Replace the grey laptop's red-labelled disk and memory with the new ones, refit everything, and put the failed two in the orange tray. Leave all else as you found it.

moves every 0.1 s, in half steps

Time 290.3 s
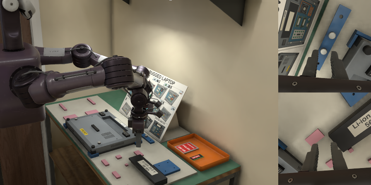C522 R501683551500600500492501400023e482581487 L507691602500600500436500423023e434600612

R496498502 L492498501
hold
hold
R497498500500466500500 L493512503
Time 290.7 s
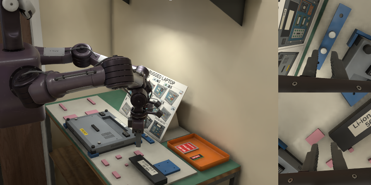C522 R501683552500600500492500400023e482581487 L506691602500600500436500423023e434600612

R497498500500432500500e502506504 L495524504
R497498500498420499500 L495526504
R497500500498426499500 L496518502
R497498500500454500500 L493510500
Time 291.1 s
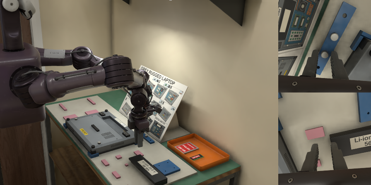C522 R501683552500600500539500408023e482580487 L506695603500600500436500423023e434604611

hold
L494498501500498500500
R497498500 L494498501500498500477
hold
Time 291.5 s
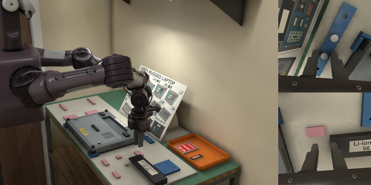C522 R501683552500600500551500414023e482580487 L506696602500600500437500423023e434604610

hold
hold
hold
hold
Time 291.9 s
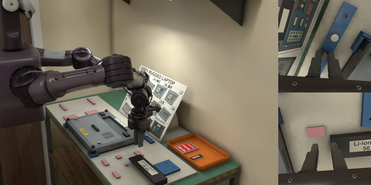C522 R501683552500600500550500414023e482580487 L506696603500600500437500423011e434604610

hold
hold
R497498500500466500500e503512502 L494472501
R497498500500432500500 L493446500
R497498500500410500500e502504504 L489436502500498500500
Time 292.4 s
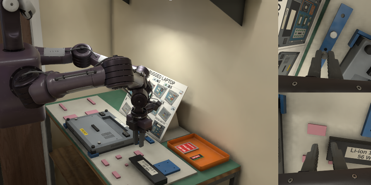C522 R501683552500600500576500435023e482581487 L506689602500600500437501423011e434600612

R496496502500402497500e502506504 L481444506500494500500
R497498500500406497500 L469464515500486500500
R498498503500420500500 L455484522499478502500e483480554
R501498516500446500500 L443496528499470502500e474480570
